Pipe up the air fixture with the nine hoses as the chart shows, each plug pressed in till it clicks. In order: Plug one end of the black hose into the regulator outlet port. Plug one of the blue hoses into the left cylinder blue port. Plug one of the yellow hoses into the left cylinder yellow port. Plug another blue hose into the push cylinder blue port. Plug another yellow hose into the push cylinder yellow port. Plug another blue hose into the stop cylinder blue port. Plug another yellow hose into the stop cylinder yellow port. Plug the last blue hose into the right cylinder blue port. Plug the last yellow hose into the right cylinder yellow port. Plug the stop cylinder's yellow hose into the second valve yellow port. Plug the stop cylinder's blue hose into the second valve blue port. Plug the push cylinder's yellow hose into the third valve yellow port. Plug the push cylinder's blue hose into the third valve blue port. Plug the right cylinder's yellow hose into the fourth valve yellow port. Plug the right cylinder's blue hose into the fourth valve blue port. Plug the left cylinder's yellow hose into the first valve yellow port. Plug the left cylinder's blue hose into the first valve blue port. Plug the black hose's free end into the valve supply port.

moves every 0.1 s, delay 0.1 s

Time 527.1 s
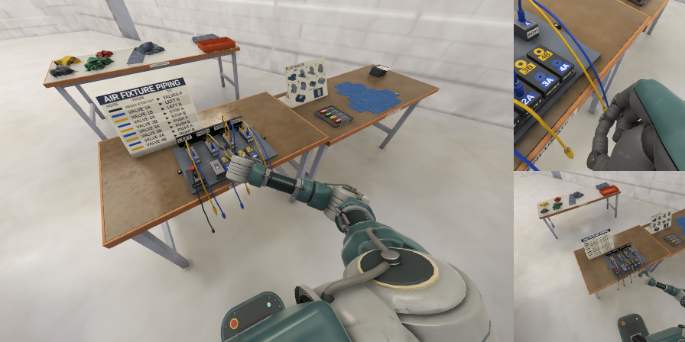C551 R490643361471593521571506570000t518539604i519553605m506543569r491540562l479538557e562608306 E477550

R531531478491498496500m500500502
R521539487493498497500m500501503r500500502l500501501
R511546496495499497500
R501549504
R495549509i500499500m500500501e486512497
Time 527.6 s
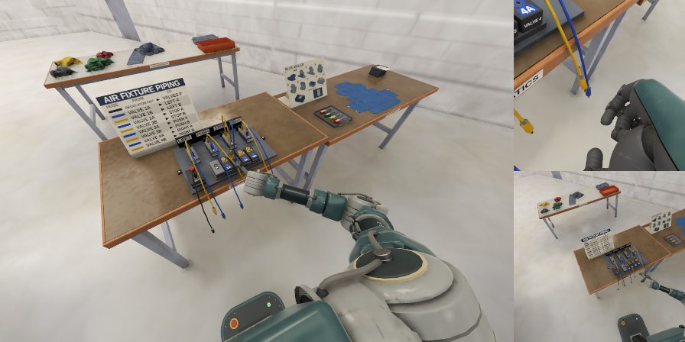C551 R501665354477597508570510571016t517525607i517569608m506544574r491540565l479539559e572610300 E477550

R492548512e481511499
R491544512t500501500e478511499
R494527507
hold
hold
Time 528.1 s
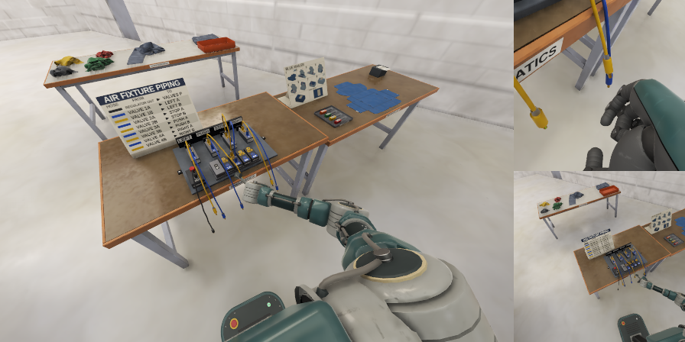C551 R498686359477597508570510571015t517526607i517568608m506544574r491540565l479539559e563616298 E477550

hold
R488510512504500499500
R476520525507500498500
R471521528506500498500
R476516523504501498500
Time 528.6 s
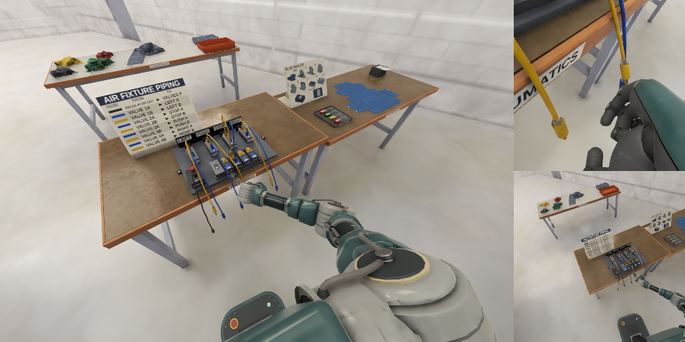C551 R492691367479597514570505571015t517526607i517568608m506544574r491540565l479539559e555618299 E477550

R487508512
R496501503501500500500
hold
hold
R497501503t500502500i500497500
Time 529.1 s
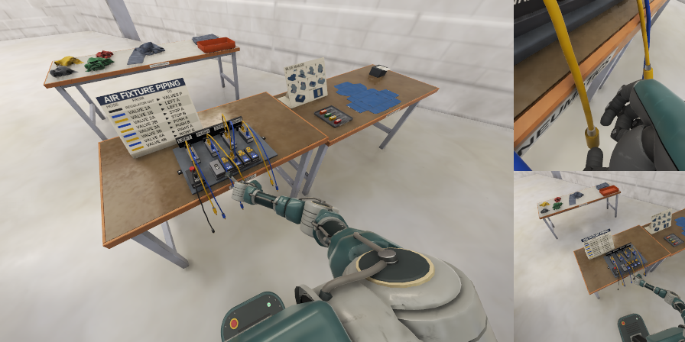C551 R487694372480597516570503571015t517526607i517568608m506544574r491540565l479539559e544618301 E477550

R495502505t500504500i500495500
R496501504
Rt500503500i500495500
Rt500502500i500495500
Rt500502500i500495500
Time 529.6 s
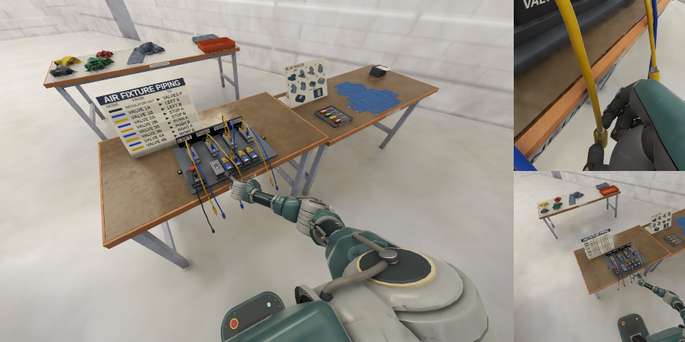C551 R486695373480597516570503571008t517530607i518563608m506544574r491540565l479539559e542618301 E477550

Rt500503500i500495500
Rt500503500i500495500
Rt501503498i501496498
Rt502513492i503487491m500500497r499501498l500500498
Rt503522486i505480484r500500497l501500497
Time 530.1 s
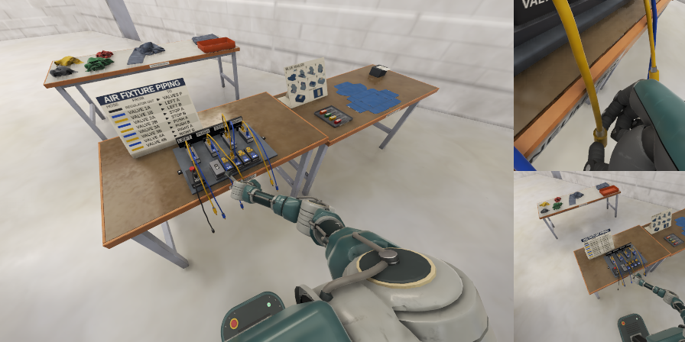C551 R486695373480597516570503571004t518532607i518558608m506544574r490540565l479539559e542618301 E477550

Rt503523486i505479484m500500497r500500497
Rt503524486i506477483m500500497r500500497l501501497
Rt503524485m500500497r500500497
Rt502520488i505479485m500500497r500500497l500500498
Rt501516491i504482488m500500497r500500497l500500498
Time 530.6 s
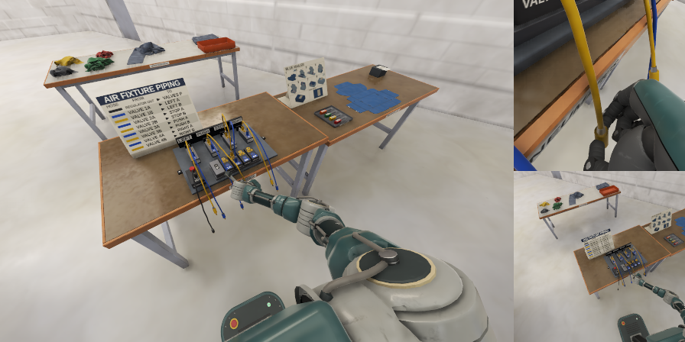C551 R486695373480597516570503571002t518534606i518558608m506544569r490540560l479540555e542618301 E477550

Rl502497502
hold
Rl502497503
hold
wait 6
Rt500503499i501496498m500500508r500500507l499503503
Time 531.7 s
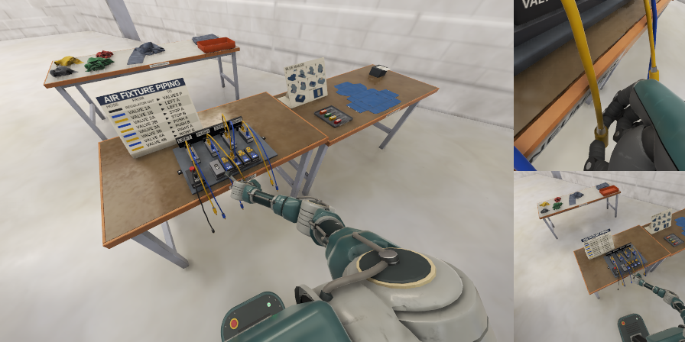C551 R486695373480597516570503571002t518534606i518558609m507544566r491540559l480536557e542618301 E477550

Rt500508497i501492496m500500505r500500505l499502502
Rt501512494i502488493m500501500r499501501l500501499
Rt501513493i502487492m500500497r500500497l501500497
Rt502513494m500500497r500500497
Rm500500497r500500497l501500497
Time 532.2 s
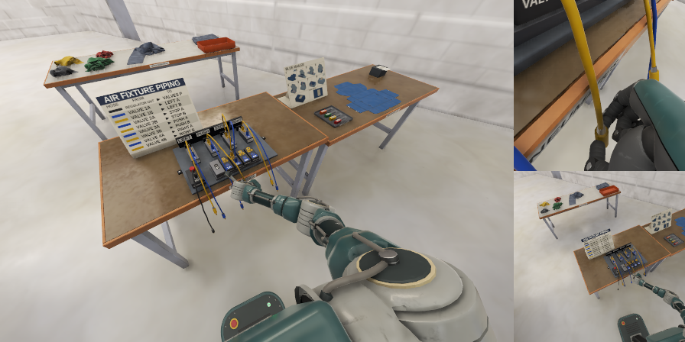C551 R486695373480597516570503571002t517534606i518558609m507544569r490540561l480538556e542618301 E477550

Rm500500497
Rm500500497r500501497l500500498
hold
Rm500501498l500501499
hold
Rm500501498r499501499l500501499
hold
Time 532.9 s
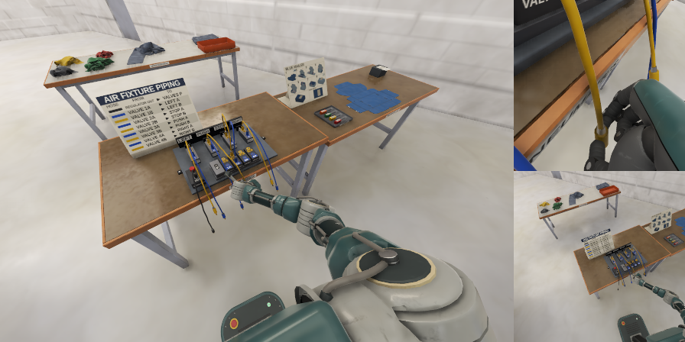C551 R486695373480597516570503571003t518534606i518558609m507545563r490542557l479539553e542618301 E477550

hold
Rr500501499l501499502
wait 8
Rt501507497i501493496
Rt499500500i500499500
Rt500499500i500501500
Rt500498500i500502500
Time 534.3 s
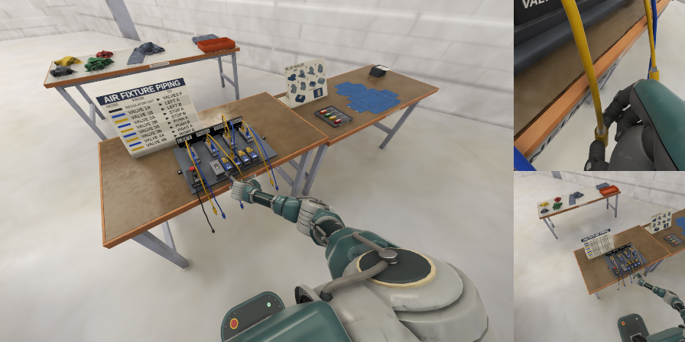C551 R486695373480597516570503571004t517533607i518559609m507545562r490543556l479538554e542618301 E477550

Rt500497500i500502499
Rt500497501i500502500
Rt500492500i499508499m500499504r500499502l500500502
Rt500495499m500498507r500498506
Rm500498507
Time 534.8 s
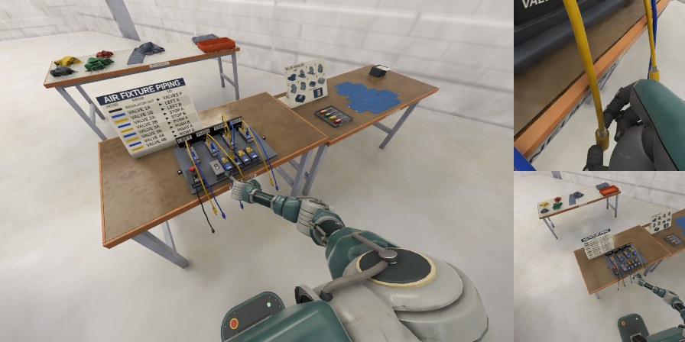C551 R486695373480597516570503571013t517526607i518565608m507544565r490542558l479538555e542618301 E477550

Ri500501500m500500506l500500502
Rt500501500m500500505r500500502
Rr500500502
Rr500500502l501500501
R501499498r500500502l501500501
R502498497r500500502
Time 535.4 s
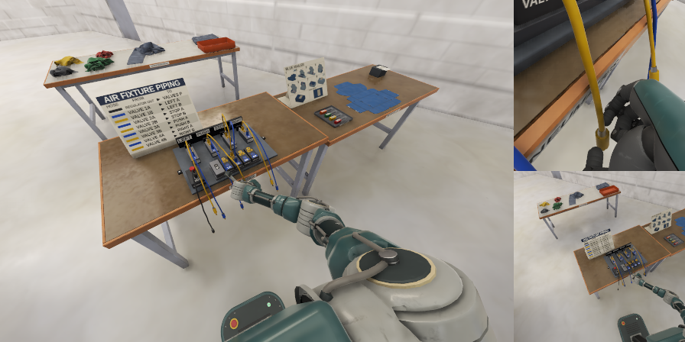C551 R486695373480597516570503571014t517526606i517568608m507543574r490540564l479538558e542618301 E477550

R502498496l500501501
R501498497
hold
hold
hold
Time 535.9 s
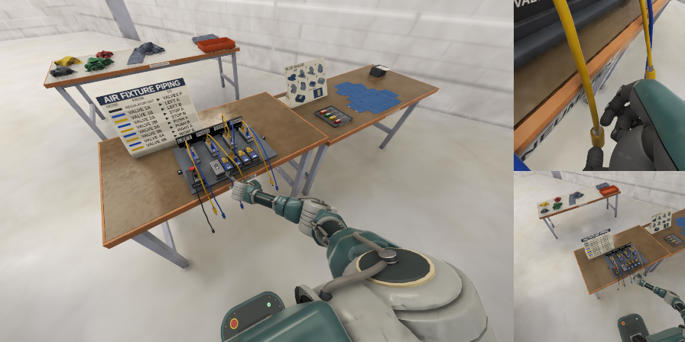C551 R487694372480597516570503571014t517526606i517568608m507543574r490541566l479539559e543618301 E477550

R500500501t500505501i500495500
R500501503
Rt500504500i501495500
Ri501495500
Rt500501500i501495500
R500499499t500502500i500495500
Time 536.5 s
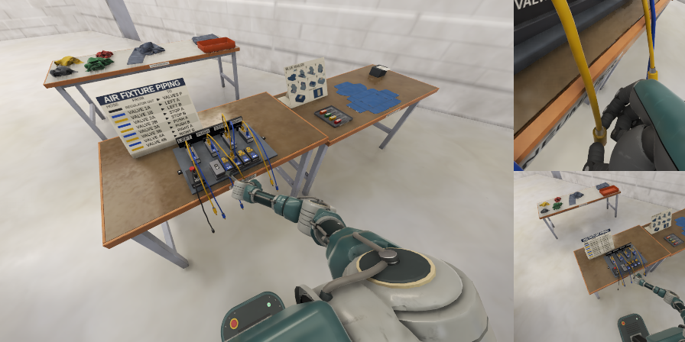C551 R487695374480597516570503571006t517531606i518562608m507543574r490541566l479539559e543618301 E477550

hold
Rt501508496i502492495m500500499r500500499l500500499
Rt502517490i504484489m500500497r500500497l500500498
Rt503523485i505478483l501500497
Rm500500497r500500497
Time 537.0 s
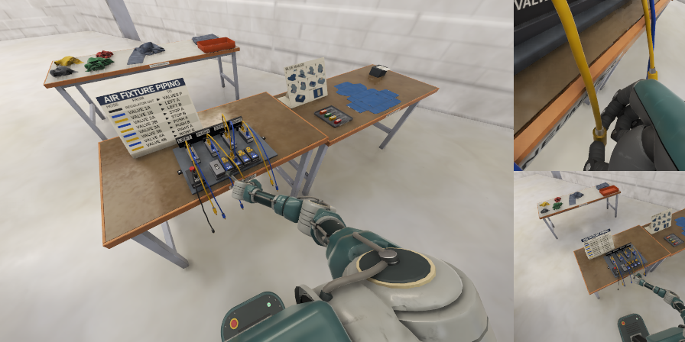C551 R487695374480597516570503571003t518533606i519558608m507543573r490541564l479539558e543618301 E477550

Rm500500497r500500497l501501497
Rt501519489i504481488m500500497
Rt500514492i503484491m500500497r500500497l500500498
Rt500512493i503486492m500500497l501498500
hold
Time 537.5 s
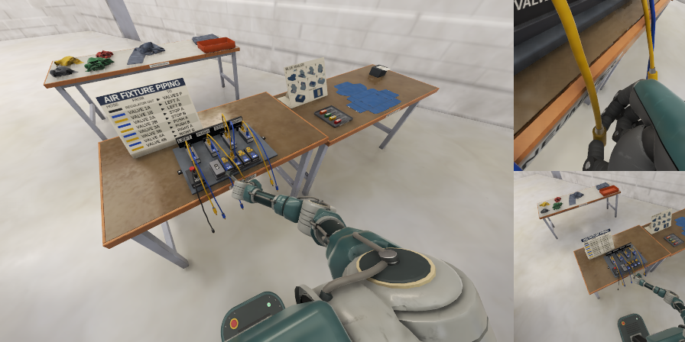C551 R487695374480597516570503571002t519534607i518558608m507543568r490540560l479540554e543618301 E477550

hold
hold
hold
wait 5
Rt492505510i502491501l499500500
Rt491507509
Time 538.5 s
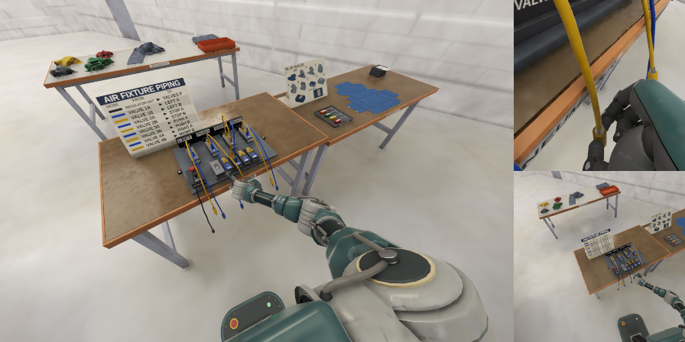C551 R487695374480597516570503571002t519533607i518558608m507543566r491540559l480538554e543618301 E477550

hold
Rt499509501i501493498
Rt502507501i501494499l501500500
Rt503506503i501495500
hold
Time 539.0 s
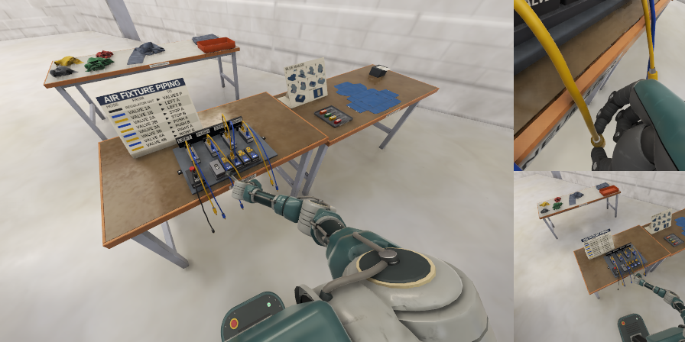C551 R487695374480597516570503571001t509534619i521556614m507543566r490540559l479538554e543618301 E477550

hold
hold
hold
Rt507497493i496514492m499500506r500500504l500501503
Rt508488484i495517490
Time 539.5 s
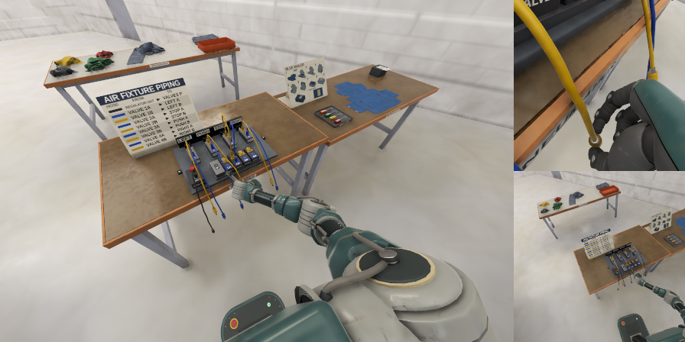C551 R487695374480597516570503571001t510534622i522556615m507543566r490540559l479538554e543618301 E477550

R499500499t506486489i497502492m500501507r500500506l500501505
Rt502498499i500493495m500501502r499500502l500501501
Rt499504496i500497501m500500502r500500502l500500502
Rt499502495i499505502r500500502
R504497494501500499500e507499501
